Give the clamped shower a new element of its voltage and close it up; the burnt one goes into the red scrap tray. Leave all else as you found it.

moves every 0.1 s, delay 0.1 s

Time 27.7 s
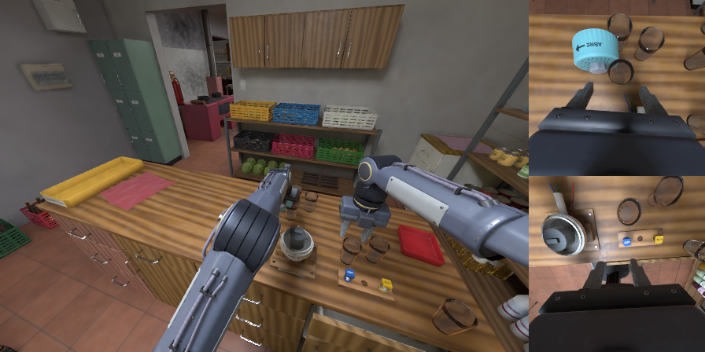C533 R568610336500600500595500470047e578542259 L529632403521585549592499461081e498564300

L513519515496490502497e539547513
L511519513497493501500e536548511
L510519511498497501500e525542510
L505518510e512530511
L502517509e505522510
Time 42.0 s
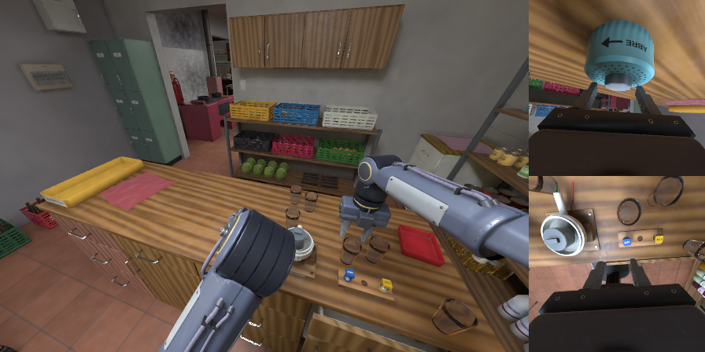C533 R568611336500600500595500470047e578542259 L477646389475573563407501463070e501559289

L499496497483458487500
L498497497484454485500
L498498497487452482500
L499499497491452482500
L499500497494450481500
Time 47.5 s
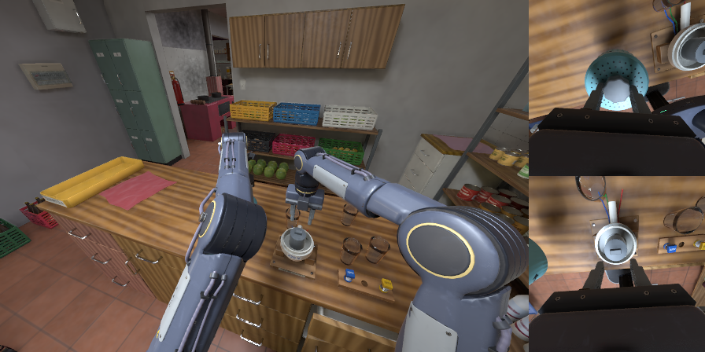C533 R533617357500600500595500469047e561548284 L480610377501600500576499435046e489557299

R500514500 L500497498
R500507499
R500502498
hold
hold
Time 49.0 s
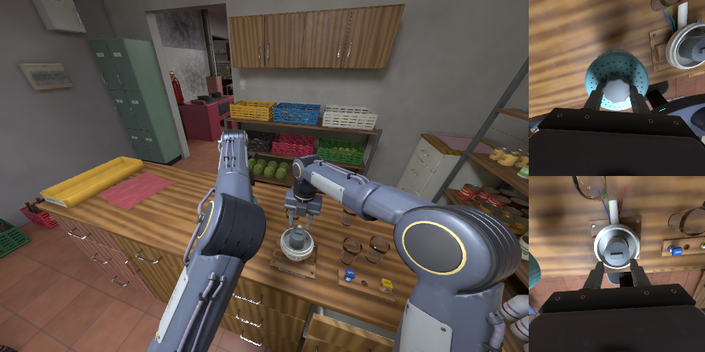C533 R533622357500600500595500469047e561549285 L480610377501600500576499435046e489557299

R501518500
R501522500 L500499499
R501521500
R501514500
R500506500
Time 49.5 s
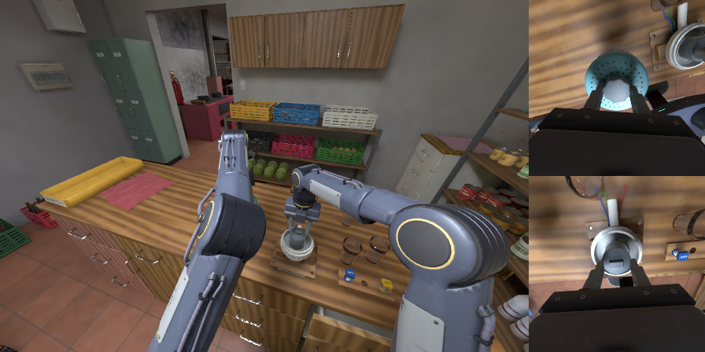C533 R533631358500600500595500469047e561550288 L480610377501600499576499435046e489557299

R500502499
hold
hold
R500499499501500500460
R500499499500500500460
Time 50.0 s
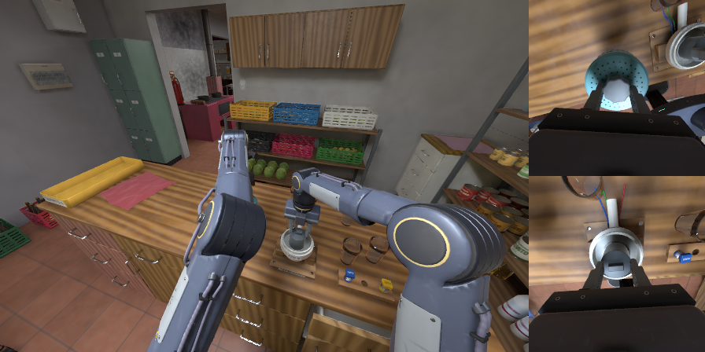C533 R534632358500600500595500469047e561550288 L480610377501600499576499435046e489557299

R500499499500500500460
hold
R499500499500500500461
hold
hold
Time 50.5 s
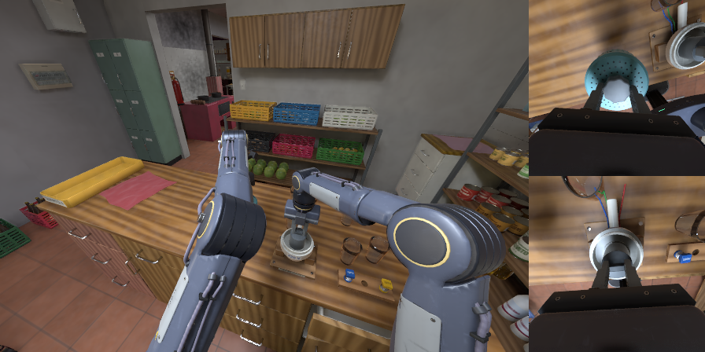C533 R533632358500600500595500469026e561550288 L480610377501600499576499435046e489557299

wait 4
R500498498
R500494498
R500484498
R500472499
R500462498
R504461498
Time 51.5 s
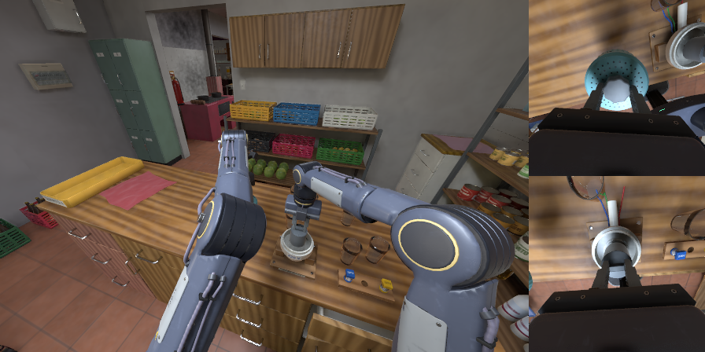C533 R534623358500600500595500469026e561549286 L480610377501600500576499435046e489557299

R518471493
R535486488
R547496484
R551501482
R548507483
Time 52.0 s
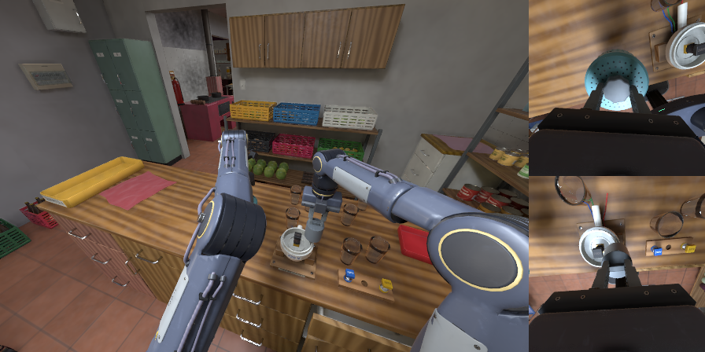C533 R548615353500600500595500469026e567546279 L480610377501600499576499435046e489557299

R540515486
R525529491
R513543495
R503551498
R500551499
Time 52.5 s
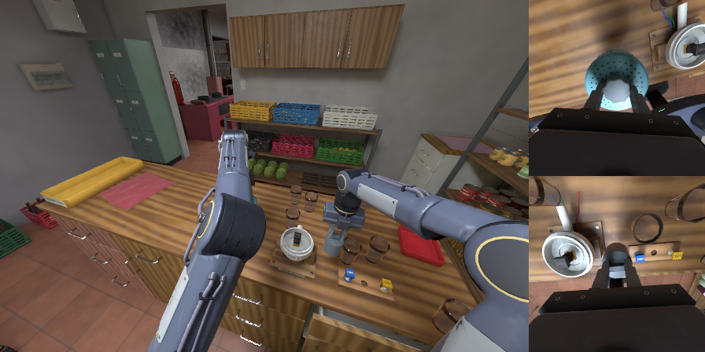C533 R563630348500600500595500469026e574546274 L480610377501600499576499435046e488557299

R499542499
R499531499
R500518499
R500509499
hold
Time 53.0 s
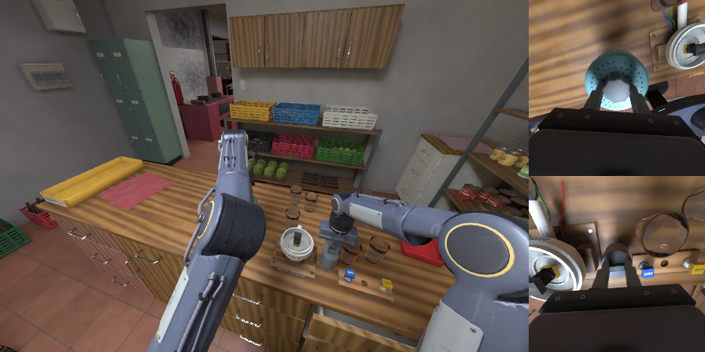C533 R563647348500600500595500469026e574549281 L480610377501600499576499435046e489557299

hold
hold
R499500499
R499503500
R499508500
R500510500
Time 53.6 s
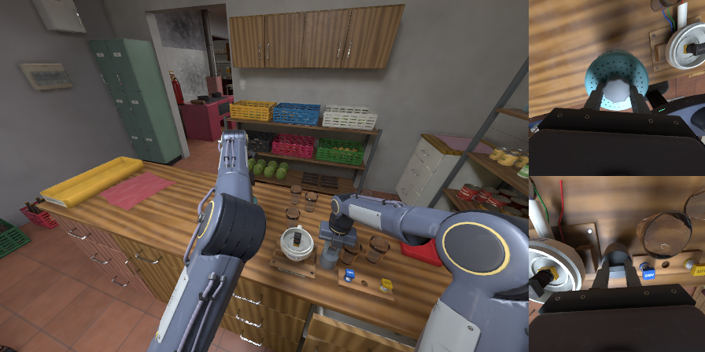C533 R563649349500600500595500469026e574549282 L480610377501600500576499435046e489557299

R500508500
R500505500501500500520
hold
R500500499
hold
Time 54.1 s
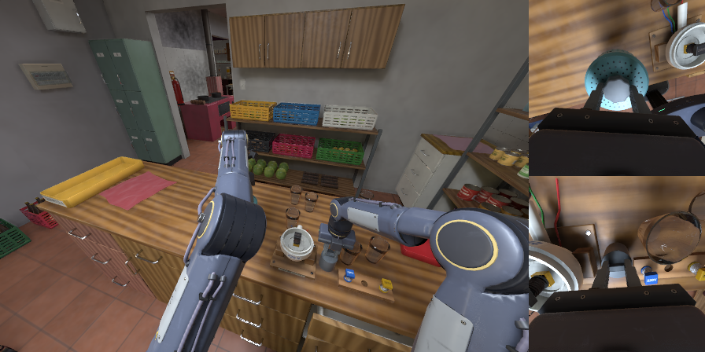C533 R563652349500600500595500469033e574550283 L480610377501600499576499435046e489557299

hold
hold
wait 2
R499497499
R499494499
R499484499
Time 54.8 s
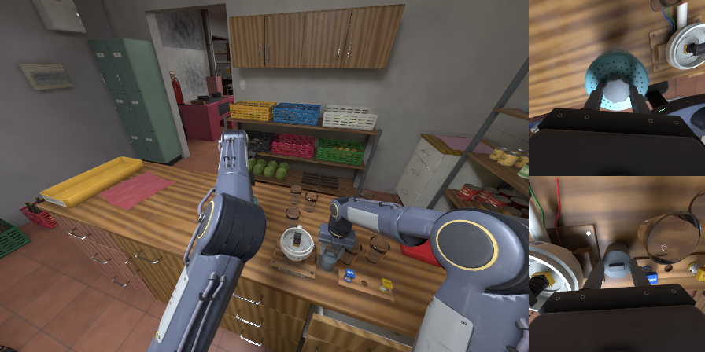C533 R563651349500600501595500469046e574550283 L480610377501600499576499435046e489557299

R499472499
R498460500
R494455500
R485459503
R474469506
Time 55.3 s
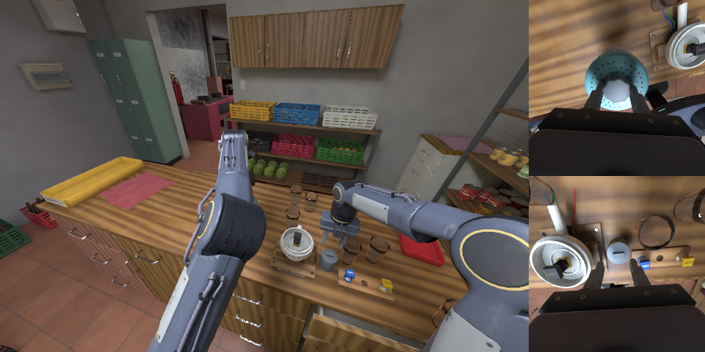C533 R560633349500600501595500469046e573546277 L480610377501600500576499435046e488557299

R461481511
R453492513
R451499513
R455503511500500500497
R467510508
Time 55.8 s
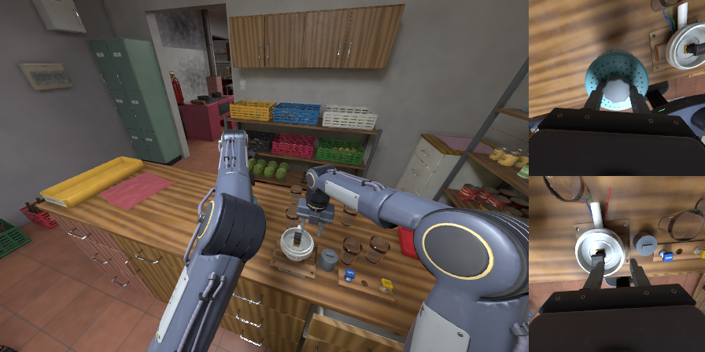C533 R541628355500600500595500469046e566548282 L480610377501600499576499435046e489557299

R480516505
R492520502
R497521499
R500516499
R501508499
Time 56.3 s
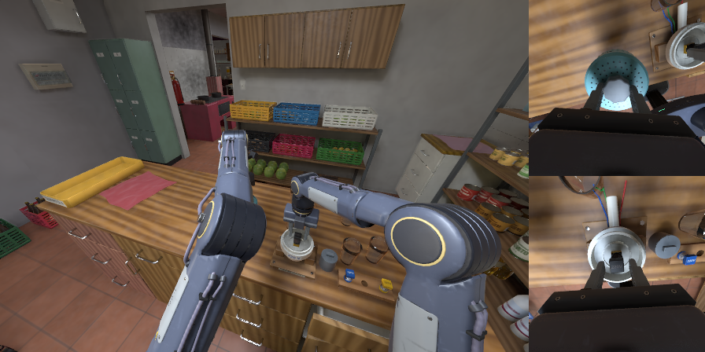C533 R533638357500600500595500469043e560551289 L480610377501600499576499435046e489557299

R500502499
hold
hold
R500499499500500500460
R500499499500500500460
R500500499500500500460
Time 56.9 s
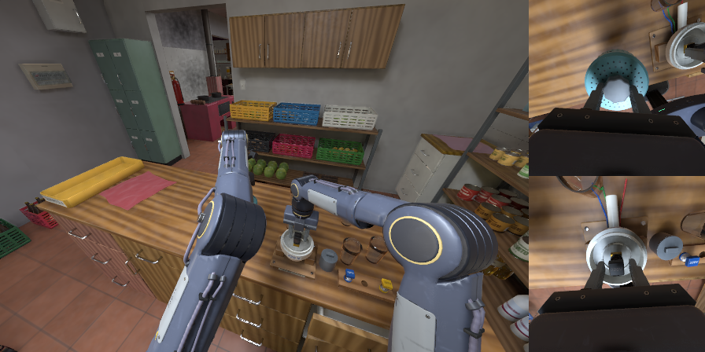C533 R533638357500600500595500469038e560551289 L480610377501600499576499435046e489557299

R500500499500500500462
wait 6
R500498499
R500494499
R500483499
R501472499
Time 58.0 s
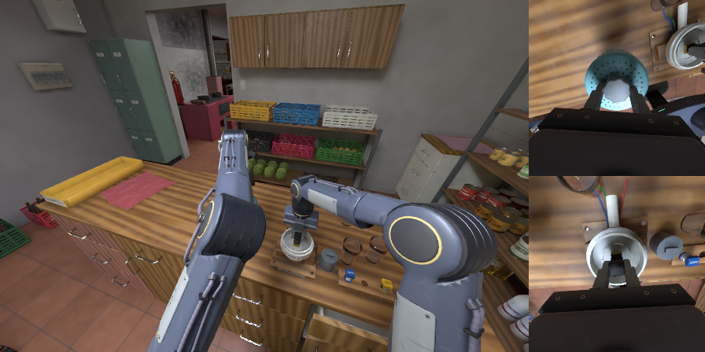C533 R533637357500600500595500469024e561551288 L480610377501600499576499435046e489557299

R505466499
R513467499
R529478499
R545492500
R556500501
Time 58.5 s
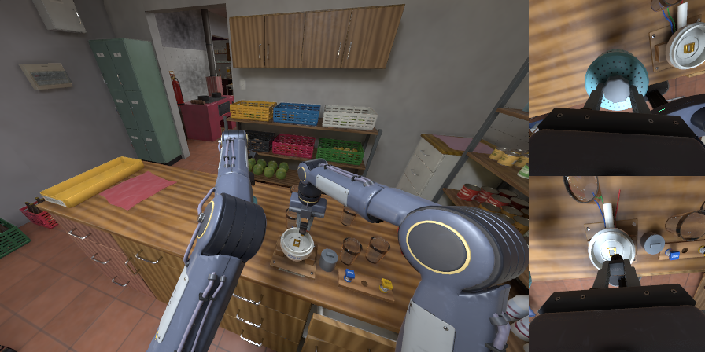C533 R542623358500600500595500469024e566548284 L480610377501600499576499435046e489557299

R559502501501500500500
R559502500
R558501500501500499500
R559501501
R559502501
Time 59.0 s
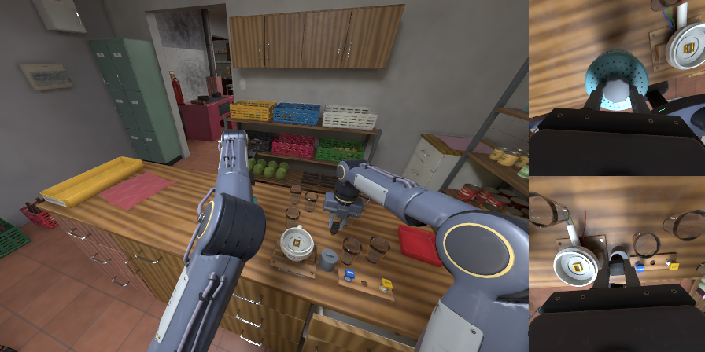C533 R571624358500600501595500469024e576549281 L480610377501600499576499435046e488557299

R558502500
R557502500
R559502501501500499500
R558502501
R557502500
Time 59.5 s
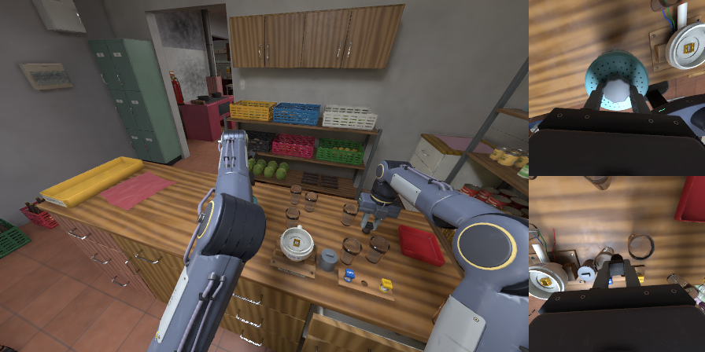C533 R602626359501600502595500469024e585554283 L480610377501600500576499435046e488557299

R557502500
R558501501501500500500
R559501501
R558502501501500499500
R557503500
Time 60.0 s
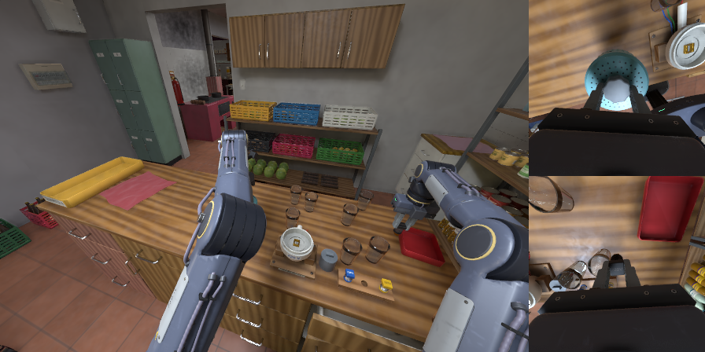C533 R632627360500600503595501469024e595565290 L480610377501600500576499435046e488557299

R552504500
R547507501
R536518501
R523529500
R511534499
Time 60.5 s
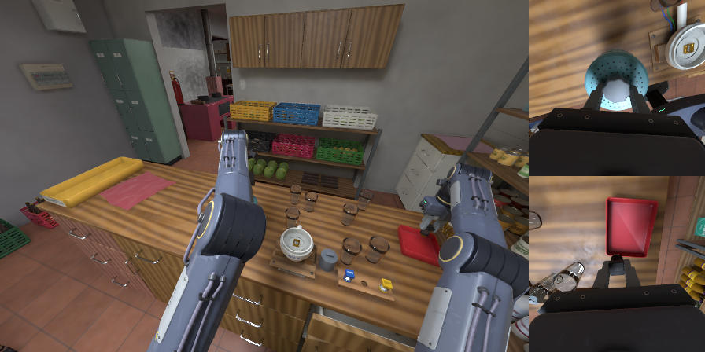C533 R655633360501600503595500469024e606585298 L480610377501600499576499435046e488557299

R503531499
R499522499
R499510500
R499502500501500500500
R498500499
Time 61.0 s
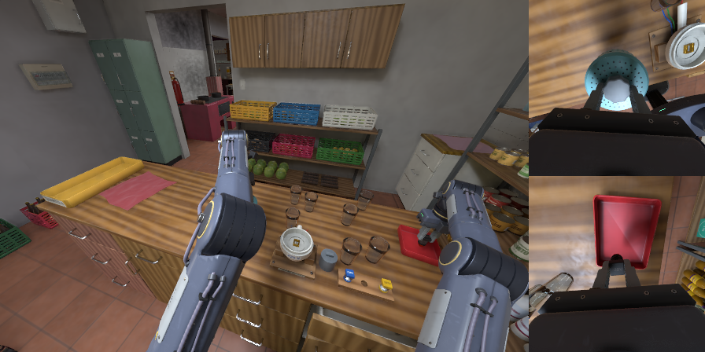C533 R658645361501600503595500469024e607586298 L480610377501600499576499435046e488557299

hold
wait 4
R498498499
hold
hold
R498499498
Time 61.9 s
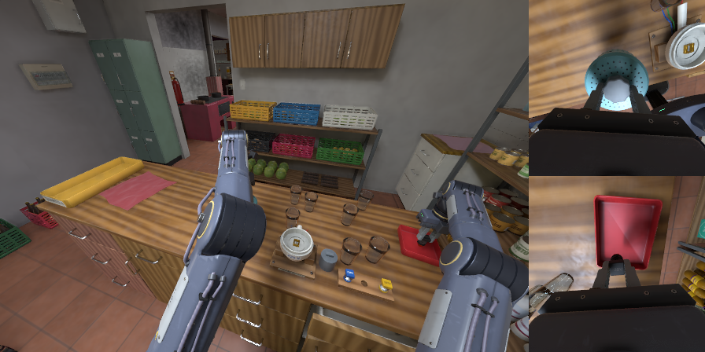C533 R657645361501600504595500469024e607585297 L480610377501600499576499435046e488557299

hold
hold
R499501499
R499506499
R499514498
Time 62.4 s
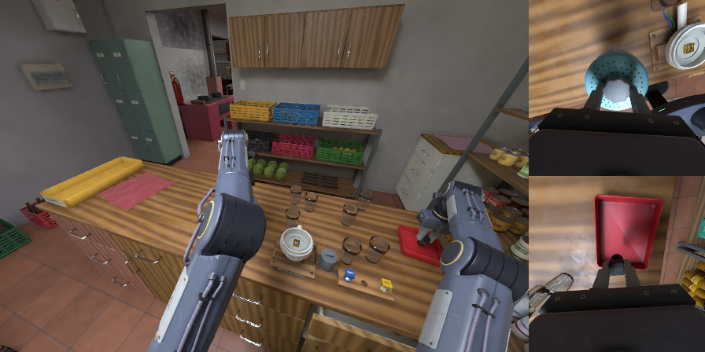C533 R657646361501600504595500469024e607585297 L480610377501600499576499435046e488557299

R499519497
R500521497
R500518497
R499512498
R499505499500500499519
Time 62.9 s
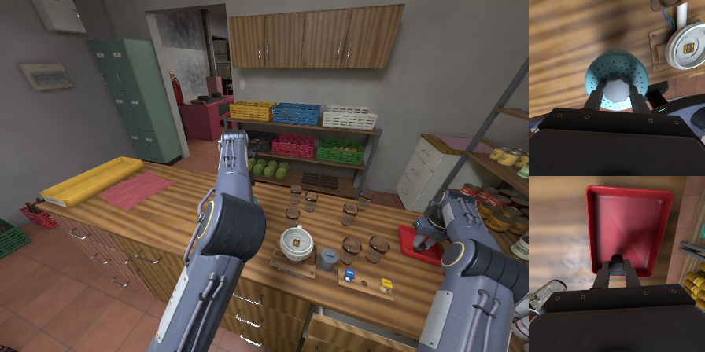C533 R657656360501600504595500469024e608586297 L480610377501600499576499435046e488557299

R498501499
hold
R499499499
hold
hold
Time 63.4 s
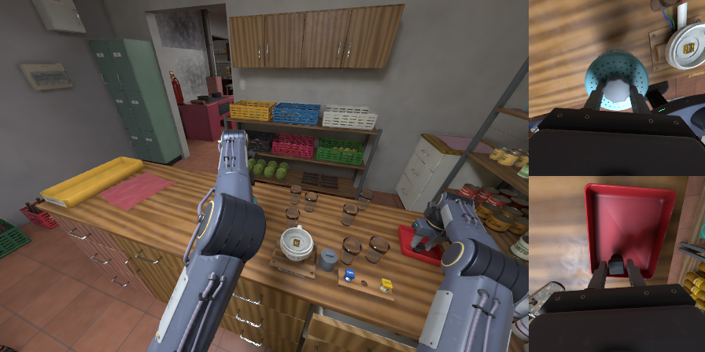C533 R657657360502600503595500469043e608586297 L480610377501600499576499435046e488557299

hold
hold
hold
R498496498
R498493498
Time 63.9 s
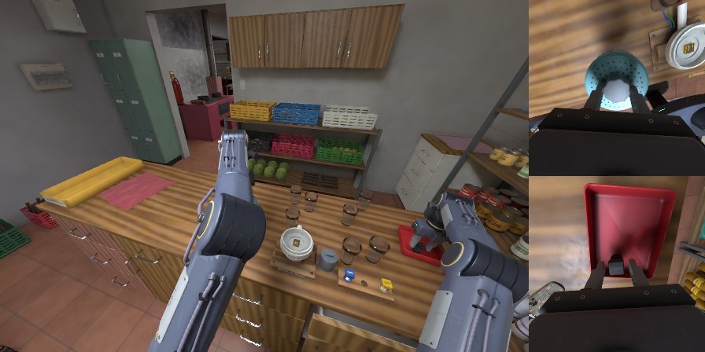C533 R657657360502600503595500469043e608586297 L480610377501600499576499435046e488557299

R499483499
R499474499
R498461499
R494455497
R483460494
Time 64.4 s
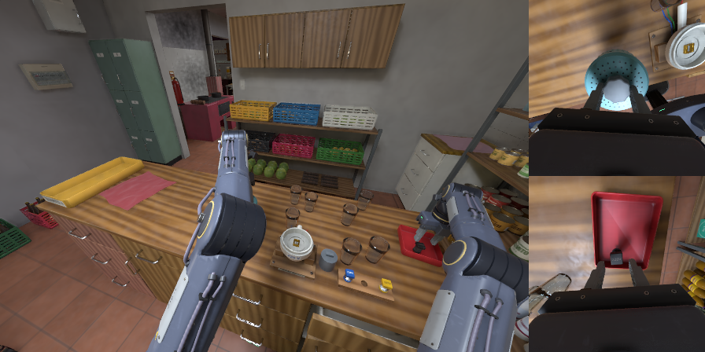C533 R657642360502600503595500469043e606582296 L480610377501600499576499435046e488557299

R470472490
R457486485499500501500
R449495482
R446499481
R444499480
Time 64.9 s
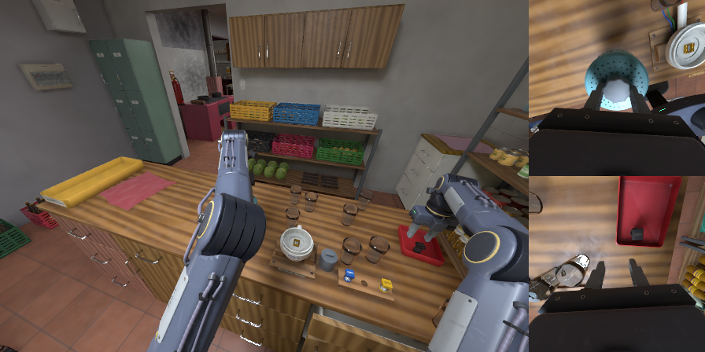C533 R636635353501600503595500469043e596561285 L480610377501600499576499435046e488557299

R444499480499500500500
R445499481
R445499481499500501500
R444499481499500501500
R446499481
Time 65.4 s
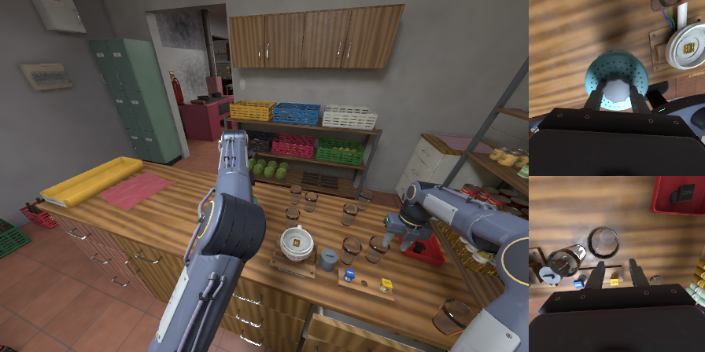C533 R611635344501600502595500469043e588551274 L480610377501600499576499435046e488557299

R446499482499500501500
R445499481
R447500481
R452505483499500500500
R460510486
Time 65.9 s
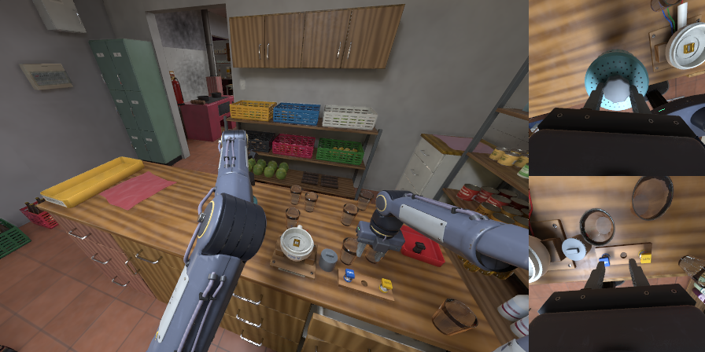C533 R584635335501600501595500469043e583545264 L480610377501600499576499435046e488557299

R475516491
R488519495
R496516498
R499508499
hold
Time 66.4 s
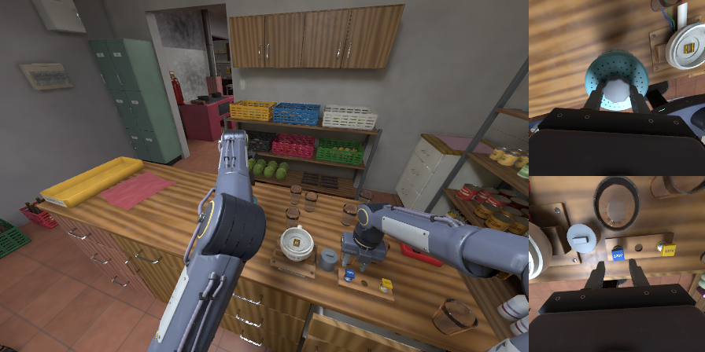C533 R575644332501600500595500469043e581544265 L480610377501600499576499435046e488557299

hold
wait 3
R500500500
hold
hold
hold
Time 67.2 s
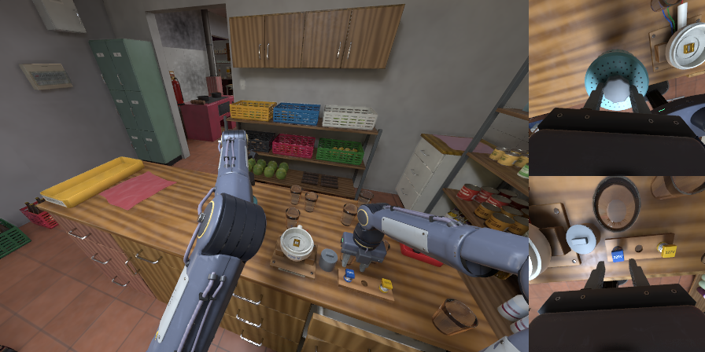C533 R575644333500600500595500469043e581544265 L480610377501600499576499435046e488557299

R500501499
R500505499500499500500
R500514499500498500500
R500522499500497500500
R501526499500496500500
R501525499500496500500
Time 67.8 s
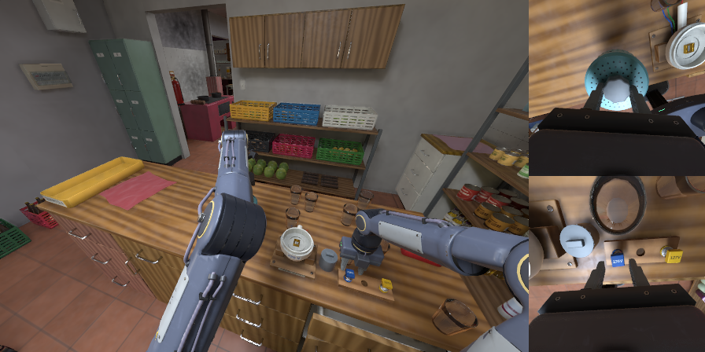C533 R576652333500600500596500473043e581546270 L480610377501600500576499435046e488557299

R501517499500497500500
R500509499
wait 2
R499499499500500500460
R499499499500500500460
R500500499500500500460
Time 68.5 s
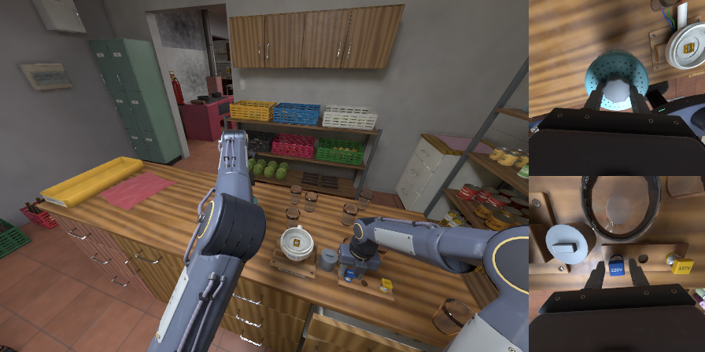C533 R576657333500600500597500476043e581547273 L480610377501600499576499435046e488557299

hold
R500500499500500500468
R499499499
hold
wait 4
R500497500
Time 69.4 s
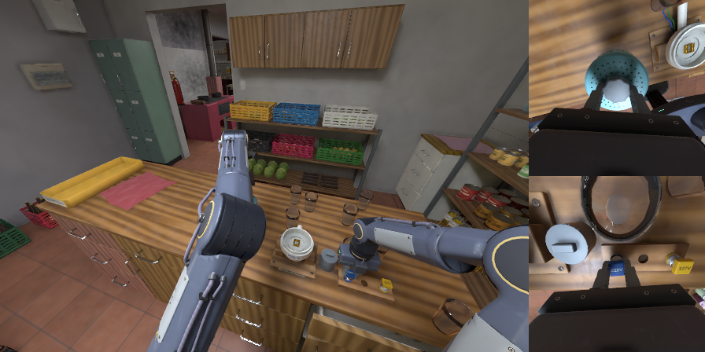C533 R576657333500600500597500476024e581547273 L480610377501600499576499435046e488557299

R500493500
R499482499
R499471499
R499458499
R498450500
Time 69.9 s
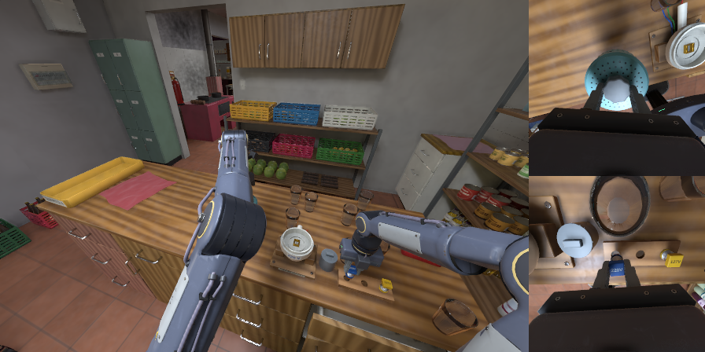C533 R576646333500600500597500476024e581545267 L480610377501600499576499435046e488557299

R492451504
R484458508
R474470514500501500500
R465480518500502500500
R457490523500502500500
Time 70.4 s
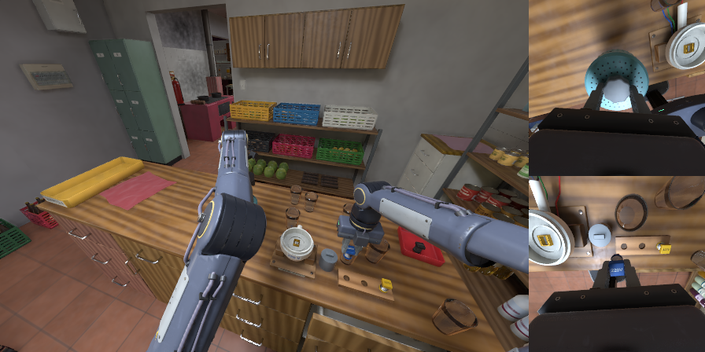C533 R566627338500600500597500474024e579544265 L480610377501600500576499435046e488557299

R452496526500502500500
R448499528500502500500
R449500528501503500500
R450502527
R456505523501502501500
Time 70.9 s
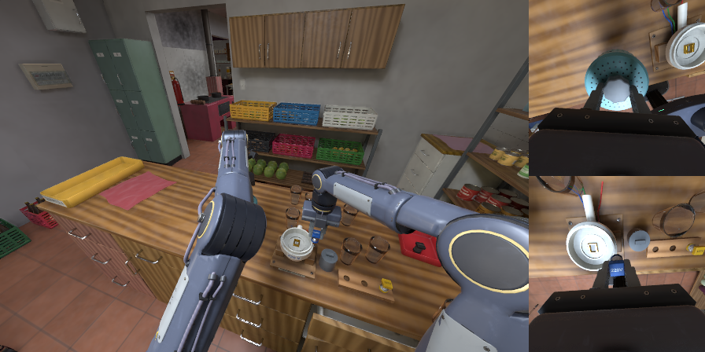C533 R541627353501600500596499471024e567548281 L480610377501600500576499435046e489557299

R470512515
R484517508500501500500
R496514502
R499508500
R500503499
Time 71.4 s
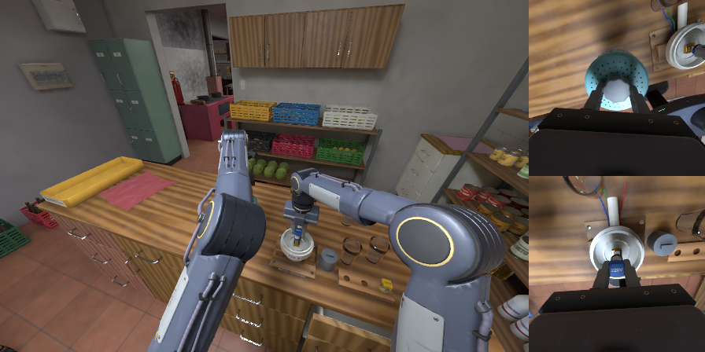C533 R533633357500600500595500469024e562551288 L480610377501600499576499435046e489557299

hold
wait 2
R500500499
R501502499
R501506499
R500510499
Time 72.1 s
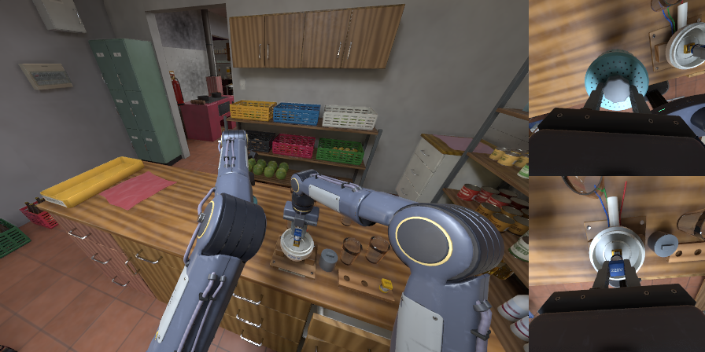C533 R533634357500600500595500469024e562551289 L480610377501600499576499435046e489557299

R500513498
R500515498
R500516499
R500518499
R500521499
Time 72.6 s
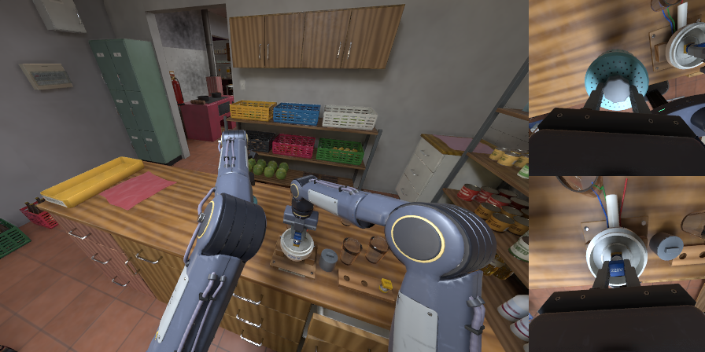C533 R533639358500600500595500469024e562552291 L480610377501600500576499435046e489557300

R500522499
R500500501
hold
hold
hold
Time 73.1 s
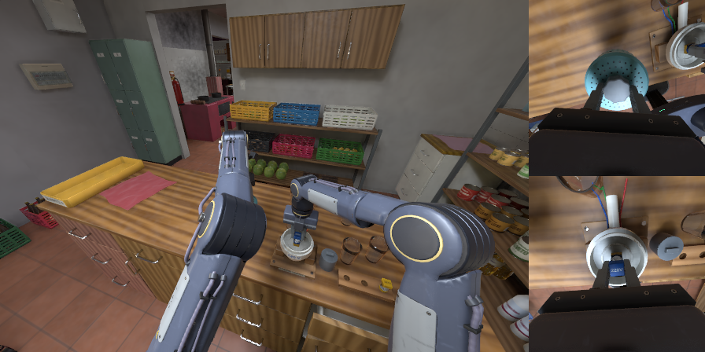C533 R533638358500600499595500469024e562552290 L480610377501600499576499435046e489557300

hold
hold
R500499500
hold
hold
R500498500
hold
hold
R500499500
R500500500501500500519
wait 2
R500501500
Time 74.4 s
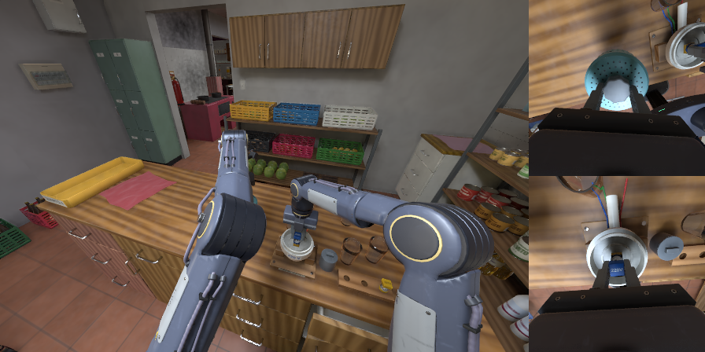C533 R533639358500600499595500469024e562552291 L480610377501600500576499435046e489557299

hold
hold
hold
hold
hold
R500497499
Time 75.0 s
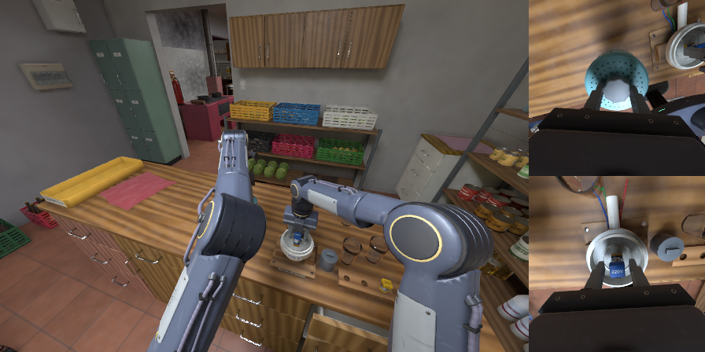C533 R533639358500600500595500469043e562552290 L480610377501600499576499435046e489557299

R500494499
R500486498
R502480498
R510477495
R521480492
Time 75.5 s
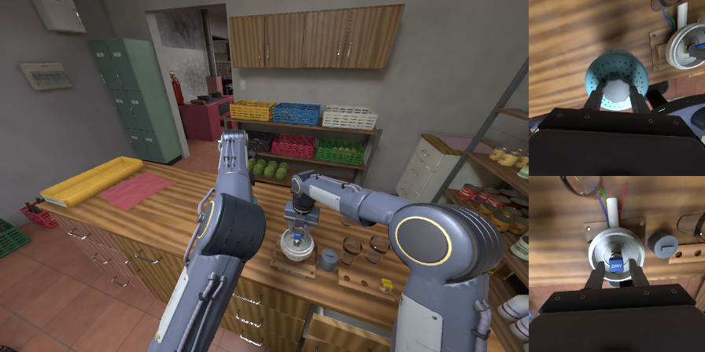C533 R534632357500600500595500469043e563551288 L480610377501600499576499435046e489557299

R536486487
R546495484500500500503
R548501483
R545505484
R536512488
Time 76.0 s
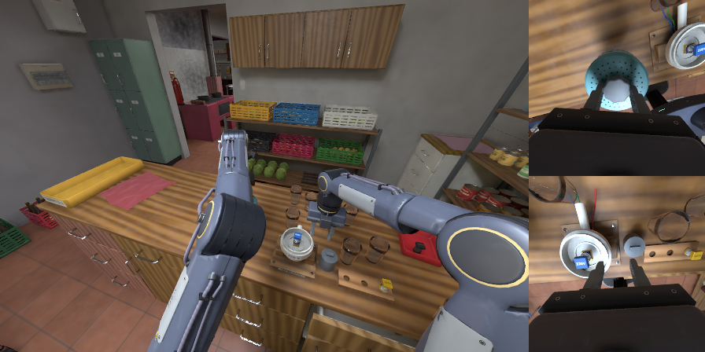C533 R556630350500600500595500469046e573547278 L480610377501600499576499435046e488557299

R525520491
R513523495
R506521497501500499500
R501514499
R500507499
